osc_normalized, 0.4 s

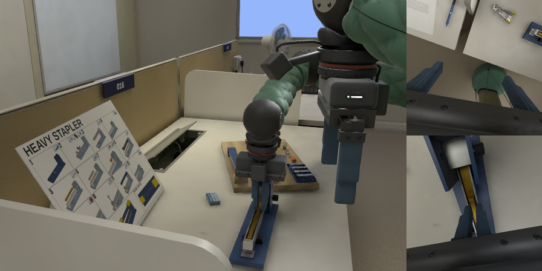R 684 -4 67, -1 1 -100, -99 13 1, 8. L 589 372 310, 0 0 -100, 0 -100 0, 110. Camera 678 847 500, 16 -94 -30, -99 -16 0

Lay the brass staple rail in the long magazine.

[-0.001, -0.004, -0.006, 0.000, 0.000, 0.000, 0.60, 0.000, 0.001, 0.000, 0.000, 0.000, 0.000, -1.00]
